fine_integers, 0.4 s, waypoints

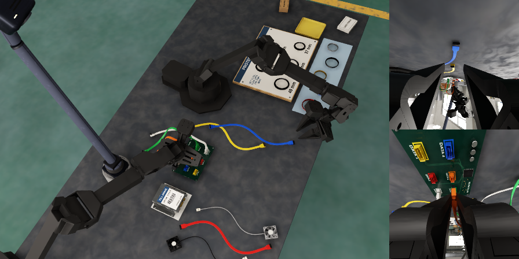R 190 186 65, -7 57 -82, -99 -13 -1, 5. L 478 455 64, -53 -45 -72, 66 -75 -1, 29. Camera 643 -285 1234, -35 40 -85, 82 57 -7
19015,18574,6473,-20045,17564,6242,531,47820,45491,6421,25236,9535,-10328,2940

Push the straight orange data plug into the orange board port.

19049,18580,5341,-20078,17541,6202,0,47798,45480,6424,25233,9535,-10334,2940
